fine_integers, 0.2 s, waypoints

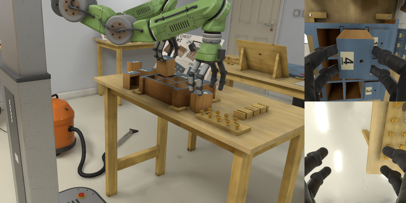R 324 -513 173, 0 0 -100, 100 5 0, 87, tips 19 -51 147, 18 51 146, -18 52 147, -18 -52 147. L 537 -58 182, 9 7 -99, 100 -1 9, 49, tips 18 32 146, 18 -33 146, -18 -33 146, -18 32 146. Base. Camera -399 -1126 435, 59 74 -32, 79 -62 4
32365,-51329,17300,-21654,-22715,-55,8668,1864,-5120,14651,1842,5149,14628,-1842,5190,14666,-1842,-5177,14666,53683,-5750,18195,22133,22011,1758,4906,1845,3181,14598,1842,-3325,14632,-1842,-3308,14630,-1842,3207,14596,0,0,0

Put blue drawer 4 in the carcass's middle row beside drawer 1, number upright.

32348,-51293,17325,-21654,-22716,-32,8653,1864,-5136,14649,1842,5114,14630,-1842,5157,14668,-1842,-5169,14673,53710,-5697,17798,22135,22007,1757,3448,1844,506,13645,1842,610,13058,-1842,623,13056,-1842,-606,13082,5,0,1
